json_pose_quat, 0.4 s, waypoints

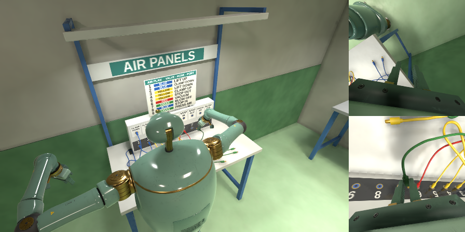R 536 -467 148, 37 20 -91, -41 91 3, 13. L 327 499 277, 15 -14 -98, 65 76 -1, 31. Base. Camera -472 201 1079, 76 -33 -55, -43 -90 -4
{"right": {"position": [0.536, -0.467, 0.148], "rotation": [0.206, -0.204, 0.955, 0.059], "gripper": 0.013}, "left": {"position": [0.327, 0.499, 0.277], "rotation": [0.095, 0.343, 0.934, -0.041], "gripper": 0.031}, "base": [0.000, 0.000, 0.000]}

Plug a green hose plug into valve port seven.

{"right": {"position": [0.581, -0.465, 0.113], "rotation": [0.219, -0.018, 0.975, 0.016], "gripper": 0.000}}
